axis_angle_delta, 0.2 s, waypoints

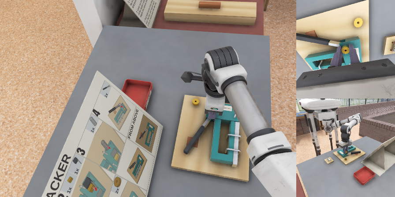R 666 -17 55, 1 1 -100, 11 -99 0, 20. Base. Camera 639 393 741, 28 -49 -83, -94 -33 -13

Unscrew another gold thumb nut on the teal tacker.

position: 0.2 -0.1 0.0; rotation: -0.01 -0.01 1.00 50.8; gripper: 0.0
base: 0.0 0.0 0.0
